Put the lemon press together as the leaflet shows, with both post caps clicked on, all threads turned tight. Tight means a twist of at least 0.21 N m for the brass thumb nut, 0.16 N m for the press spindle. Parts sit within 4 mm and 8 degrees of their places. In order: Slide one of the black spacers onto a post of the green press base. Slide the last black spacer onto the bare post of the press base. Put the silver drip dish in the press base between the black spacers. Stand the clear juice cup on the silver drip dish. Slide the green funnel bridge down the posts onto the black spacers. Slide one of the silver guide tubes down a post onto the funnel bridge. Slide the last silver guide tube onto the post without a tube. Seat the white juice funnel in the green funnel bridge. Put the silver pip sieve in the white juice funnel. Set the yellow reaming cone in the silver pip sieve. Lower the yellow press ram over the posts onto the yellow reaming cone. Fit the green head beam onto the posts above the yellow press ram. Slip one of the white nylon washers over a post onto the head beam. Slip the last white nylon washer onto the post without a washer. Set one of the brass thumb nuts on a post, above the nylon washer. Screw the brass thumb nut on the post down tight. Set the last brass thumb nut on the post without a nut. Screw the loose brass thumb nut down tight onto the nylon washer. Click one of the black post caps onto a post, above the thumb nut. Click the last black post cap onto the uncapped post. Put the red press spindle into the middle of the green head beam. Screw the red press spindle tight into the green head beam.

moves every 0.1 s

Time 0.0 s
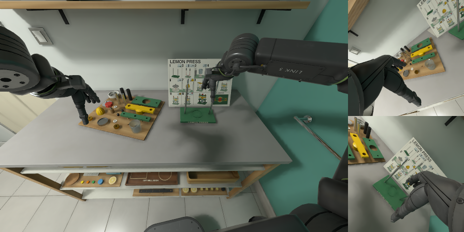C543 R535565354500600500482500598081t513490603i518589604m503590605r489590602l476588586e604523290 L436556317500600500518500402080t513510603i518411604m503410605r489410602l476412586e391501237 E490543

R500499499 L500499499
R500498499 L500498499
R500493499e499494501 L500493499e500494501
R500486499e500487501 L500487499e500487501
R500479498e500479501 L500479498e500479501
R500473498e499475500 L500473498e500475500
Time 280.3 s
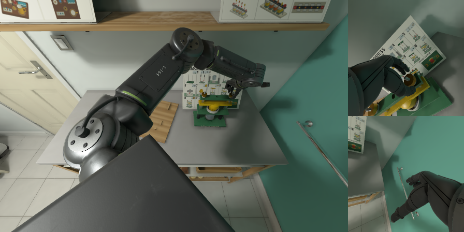C552 R624563266500600500575500567081t513490603i518589604m503590605r489590602l476588586e605520174 L578606371500600500496500400039t512487604i520435605m506435605r491466556l482467550e505537339 E548552

Lt500490500i500510500m500510500
L499499499t500489500i500511500m500512500
Lt500499500i500504500m500504500
Lt501489497i499501499m499501498r500500499l500500499
Lt503476492i498506497m499506496r500500497l500500498
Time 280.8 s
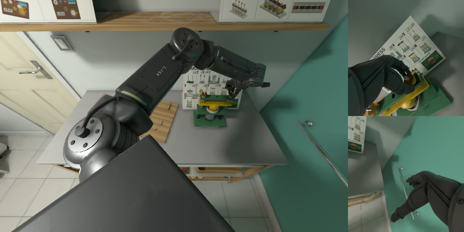C552 R624563266500600500575500567081t513490603i518589604m503590605r489590602l476588586e605520174 L579606371500600500496500400026t512482604i520444605m505444605r491466556l482467550e505537339 E548552

Lt504464485i498513495m499512494
Lt504466486l501500498
L498499502500502500500t504465485i498516495m500515494r500500498l501500498
L498499502500508500500r500500498
L498499501500514500500t504465484r500500498l500500498
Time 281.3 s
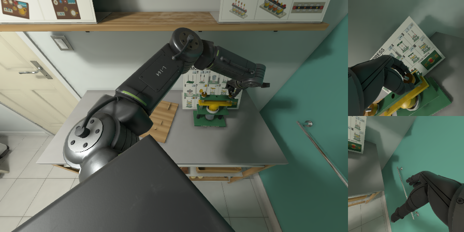C552 R624563266500600500575500567081t513490603i518589604m503590605r489590602l476588586e605520174 L579606371500600500493500400021t514479604i519446604m505446604r491466552l483467546e504537340 E548552

L498499501500517500500i498516494r500500498l500500498e489496505
L499499501500518500500
L499499500500518500500t500464483r500499498l500499498
L500499500500518499500
L500499500499518499500t496464483r500499498
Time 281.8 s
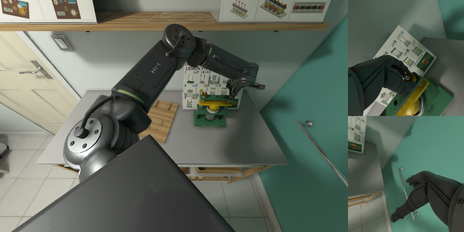C552 R624563266500600500575500567081t513490603i518589604m503590605r489590602l476588586e605520174 L579606371500600501468500405020t519479604i519445605m505447604r492466549l482466544e499536342 E548552

L500499500499517499500
L501499499500514500500t493464484m500511495r500499499l500499499
L501499499500510500500
L502499498500508500500
L502499498500507499500
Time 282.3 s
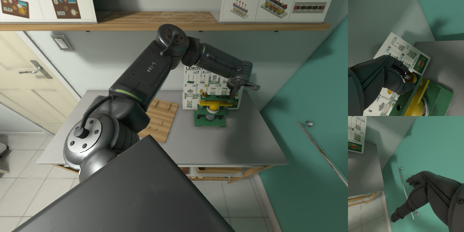C552 R624563266500600500575500567081t513490603i518589604m503590605r489590602l476588586e606520174 L579606371500600500451500413019t515478604i519445605m505448604r492465548l482465543e495537344 E548552

L502499498500507499500t497465484r500499499
L502499498500507500500
L502499498500507500500
L500499499500498500500
Lt495466484i499518493
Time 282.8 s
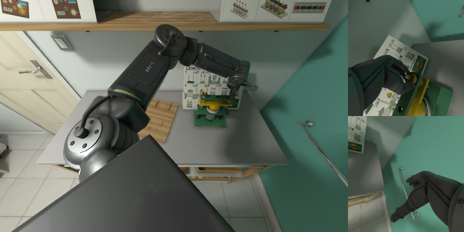C552 R624563266500600500575500567081t513490603i518589604m503590605r489590602l476588586e606520174 L579606371500600500446500416019t515478604i519444605m505449604r492464547l482465543e494537344 E548552

hold
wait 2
Lt497480493i499510497m500506497
L501498499t500498500i500501500m500501500
Lt500501500i500499500m500499500
Lt500501500i500499500m500498500
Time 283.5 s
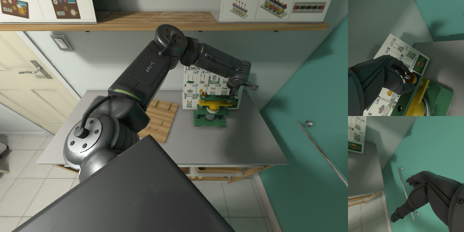C552 R624563266500600500575500567081t513490603i518589604m503590605r489590602l476588586e605520174 L578606371500600500448500414022t514481605i520443605m505448604r492464547l482465543e494537344 E548552

Lt500501499i500498500m500497500
L499496498t500501499i500497500m500497500
L497484499t500507499i500492500m500490500r500500501l500500501
L493470499500501500500t499507500m500488501r500502505l500502505
L478463501t499504501m500491501r500501504l500501503
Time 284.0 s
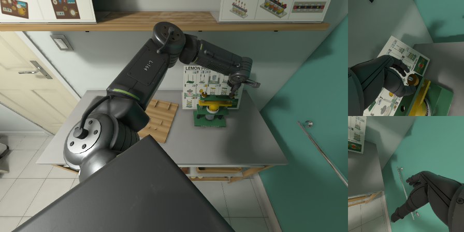C552 R624563266500600500575500567081t513490603i518589604m503590605r489590602l476588586e605520174 L578601371500600500448500415036t513486604i520436605m505438604r492464548l482465544e492535344 E548552

L461464503500502500500t499496501i500503500m501502501r500502507l501502506e460479506
L446475505t500493501m501504501
L437486505500502500500m500504500
L433498505499502500500t500497500i500501500m500501500
L433506505499502500500t500493499i500503500m500503499r500500499l500500499e432517503
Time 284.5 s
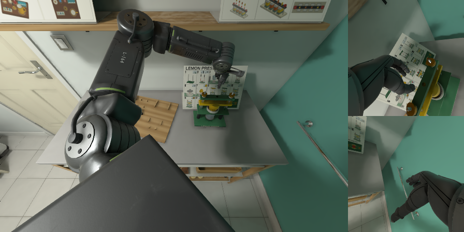C552 R624563266500600500575500567081t513490603i518589604m503590605r489590602l476588586e605520174 L556591373501600501445501416030t513481605i520439605m505439605r492466555l482467550e468530348 E548552

L434511504499502501500t500499499i500499500m500501500r499500500l500500501e434523499
L434514504499503501500t500495499i500502500m500503500l500499500
L434516504499503501500t500502500i500501500m500500501r500500501l500500501
L435518504499503501500
L435520504500503501500m500499500
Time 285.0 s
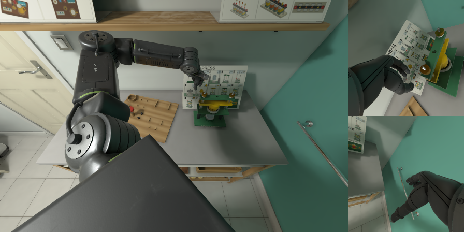C552 R624563266500600500575500567081t513490603i518589604m503590605r489590602l476588586e606520174 L528597376501600500442501419025t513479604i520441605m505441606r492467556l482467550e439541344 E548552

L436522504
L437524503500502500500
L438524503499503500500
L438525503
L439526503500503501500
